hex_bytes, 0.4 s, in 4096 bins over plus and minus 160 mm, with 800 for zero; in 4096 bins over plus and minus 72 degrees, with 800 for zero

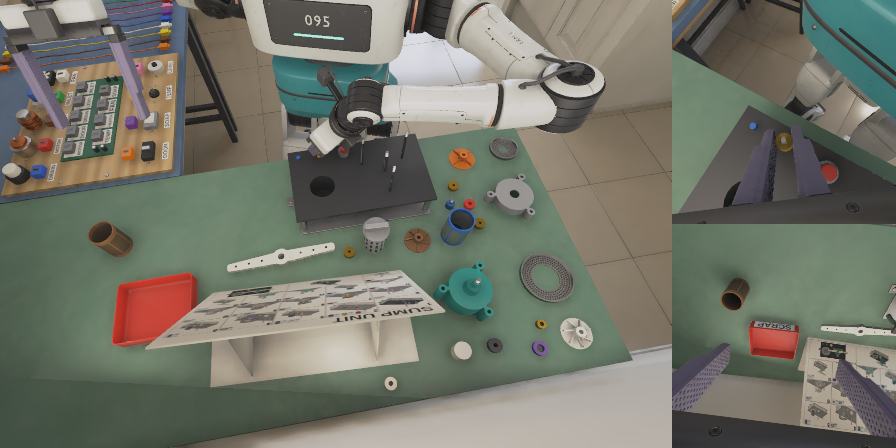R -414 448 434, 5 88 -48, 99 0 12, 128. L -64 662 531, -38 86 35, 68 0 73, 19. Base. Camera 1572, -3 90 44, 100 3 0

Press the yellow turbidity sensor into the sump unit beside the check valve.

8008008008008008000007EF7F4824800800800FF5800800800
